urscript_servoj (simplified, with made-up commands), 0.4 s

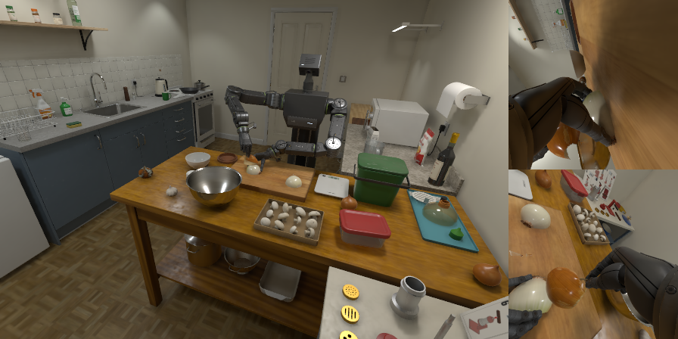R joints 108 48 -118 92 100 -38 3, 595 -196 161, 0 0 -100, 79 61 0, 0, tips 11 36 105, 16 43 106, 5 38 53, -8 35 47, -18 35 43. L joints 56 7 -87 91 3 -40 -5, 517 -180 48, 82 -11 -56, 10 99 -4, 66, tips 9 4 105, 18 -73 105, 4 -76 105, -11 -74 102, -23 -71 92. Torso joints 791. Base. Camera 1723 242 693, -84 -30 -46, -35 94 3
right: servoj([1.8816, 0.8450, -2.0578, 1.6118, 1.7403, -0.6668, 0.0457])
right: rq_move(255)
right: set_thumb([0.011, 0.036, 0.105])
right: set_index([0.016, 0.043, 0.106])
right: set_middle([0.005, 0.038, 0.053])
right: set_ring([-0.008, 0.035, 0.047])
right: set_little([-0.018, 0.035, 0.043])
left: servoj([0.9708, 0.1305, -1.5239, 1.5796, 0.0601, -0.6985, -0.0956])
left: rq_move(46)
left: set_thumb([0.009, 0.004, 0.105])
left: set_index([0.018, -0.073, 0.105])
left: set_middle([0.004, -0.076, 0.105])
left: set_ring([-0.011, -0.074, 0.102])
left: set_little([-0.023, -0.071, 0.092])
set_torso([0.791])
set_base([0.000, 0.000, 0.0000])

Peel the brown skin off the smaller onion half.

right: servoj([1.8906, 0.8210, -2.0314, 1.5572, 1.7907, -0.7036, 0.0012])
right: set_thumb([0.014, 0.052, 0.100])
right: set_index([0.016, 0.027, 0.100])
right: set_middle([0.006, 0.038, 0.053])
right: set_ring([-0.009, 0.036, 0.046])
right: set_little([-0.018, 0.034, 0.044])
left: servoj([0.9704, 0.1311, -1.5231, 1.5781, 0.0609, -0.6948, -0.0947])
left: rq_move(93)
left: set_thumb([0.012, -0.006, 0.107])
left: set_index([0.017, -0.067, 0.105])
left: set_middle([0.003, -0.074, 0.106])
left: set_ring([-0.010, -0.073, 0.102])
